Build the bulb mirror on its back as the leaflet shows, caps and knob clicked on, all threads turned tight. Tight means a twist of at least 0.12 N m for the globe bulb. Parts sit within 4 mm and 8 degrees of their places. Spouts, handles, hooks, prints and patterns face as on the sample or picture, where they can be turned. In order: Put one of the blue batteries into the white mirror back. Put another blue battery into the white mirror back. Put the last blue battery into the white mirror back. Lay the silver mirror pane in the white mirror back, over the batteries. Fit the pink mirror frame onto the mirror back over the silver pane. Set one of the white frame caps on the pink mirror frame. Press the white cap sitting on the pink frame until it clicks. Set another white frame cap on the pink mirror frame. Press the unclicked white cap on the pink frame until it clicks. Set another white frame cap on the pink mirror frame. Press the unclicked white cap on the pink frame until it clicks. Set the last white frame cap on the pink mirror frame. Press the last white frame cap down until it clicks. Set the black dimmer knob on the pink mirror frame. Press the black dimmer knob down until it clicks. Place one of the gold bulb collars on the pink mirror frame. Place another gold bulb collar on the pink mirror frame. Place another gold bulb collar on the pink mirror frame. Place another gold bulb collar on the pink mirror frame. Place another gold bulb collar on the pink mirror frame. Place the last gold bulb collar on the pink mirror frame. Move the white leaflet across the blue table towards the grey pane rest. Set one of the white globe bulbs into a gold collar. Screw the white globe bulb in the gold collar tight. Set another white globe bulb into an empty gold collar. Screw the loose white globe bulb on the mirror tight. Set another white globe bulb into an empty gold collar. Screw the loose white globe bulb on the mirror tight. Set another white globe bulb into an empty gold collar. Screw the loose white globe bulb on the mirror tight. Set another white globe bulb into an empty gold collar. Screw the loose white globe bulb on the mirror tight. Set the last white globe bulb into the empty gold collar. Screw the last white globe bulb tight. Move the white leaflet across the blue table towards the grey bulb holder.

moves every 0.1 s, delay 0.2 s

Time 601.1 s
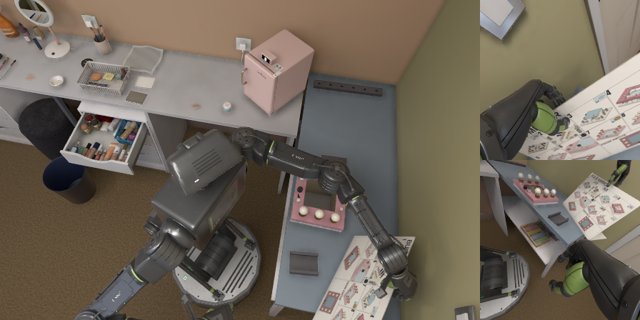C560 R486830283496597526596496529027t515518624i515575626m506543574r490540566l479539559e391785271 L627796297491599506417489554030t515477624i524432625m506431625r490460566l479461560e579749377

Lt499503501i500497501m500498501r500500501l500500501
Ll500500501
hold
hold
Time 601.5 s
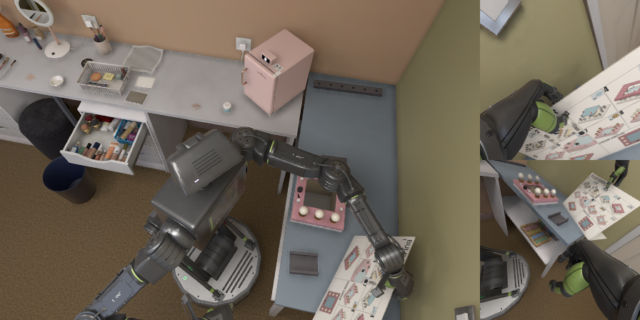C560 R486830283496597526596496529027t515518624i515575626m506543574r490540566l479539559e391785271 L626798297491599506417489554019t516469623i523436625m506435625r490460565l479461558e580750378

L500498501t500501500
L501498501
hold
hold
